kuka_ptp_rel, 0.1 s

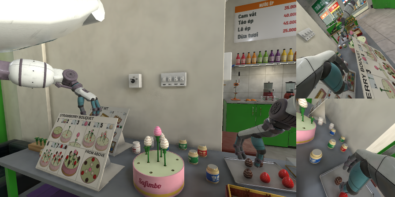R joints 93 65 -103 79 115 -33 -41, 742 -471 92, 1 0 -100, 79 62 1, 44, tips 21 25 153, 33 90 154, 9 90 155. L joints 99 67 -92 96 117 -57 -56, 670 337 249, 3 -1 -100, -27 96 -2, 31, tips 21 -32 154, 33 -83 155, 9 -84 155. Torso joints 533. Base. Camera 34 -296 417, 92 37 -9, 37 -93 -2

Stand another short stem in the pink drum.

R: PTP_REL {A1 -0.14, A2 -0.10, A3 0.01, A4 -0.16, A5 0.09, A6 0.00, A7 -0.10}
R: GRIP(44.1)
L: PTP_REL {A1 -0.29, A2 1.03, A3 0.25, A4 -2.02, A5 1.52, A6 -1.42, A7 -2.61}
